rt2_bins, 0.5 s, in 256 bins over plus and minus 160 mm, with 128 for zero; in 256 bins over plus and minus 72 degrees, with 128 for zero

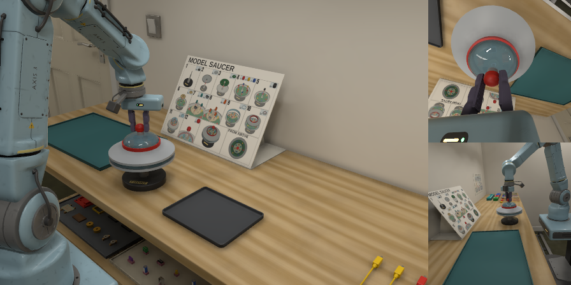R 436 148 167, 0 0 -100, -59 81 0, 25. Base. Camera -133 -666 552, 67 62 -41, 68 -74 0

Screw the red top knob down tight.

0 132 130 126 128 128 75 255 128 128 128
